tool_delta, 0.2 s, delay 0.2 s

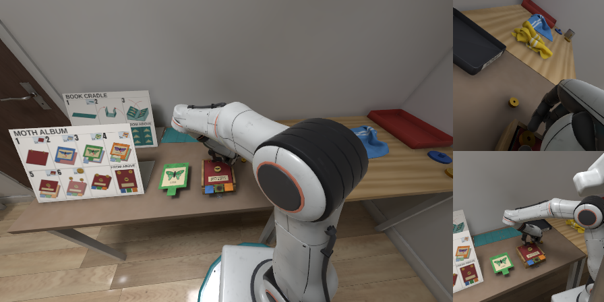R -3 535 471, 0 100 2, 100 0 7, 12, tips 25 42 155, 25 89 155, 9 62 93, -14 58 83, -31 58 75. Base. Camera 594, 0 70 71, 100 0 0

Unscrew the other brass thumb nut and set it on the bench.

R502497502499499603499t501500499i500501500m500500500r500500500l500500500 B500500500
